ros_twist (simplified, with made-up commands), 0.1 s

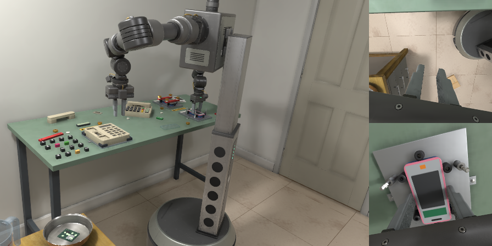R 164 -361 38, 0 0 -100, 43 90 0, 55. L 279 470 237, -1 0 -100, -65 -76 0, 23. Base. Camera -369 1586 692, 28 -89 -35, -94 -33 10

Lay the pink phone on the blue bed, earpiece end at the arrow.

right_twist: {linear: {x: -0.004, y: -0.007, z: -0.019}, angular: {x: 0.00, y: 0.00, z: 0.00}}
right_gripper: {position: 0.050}
left_twist: {linear: {x: 0.000, y: 0.000, z: 0.000}, angular: {x: 0.00, y: 0.00, z: 0.00}}
left_gripper: {position: 0.023}
cmd_vel: {linear: {x: 0.000, y: 0.000}, angular: {z: 0.00}}
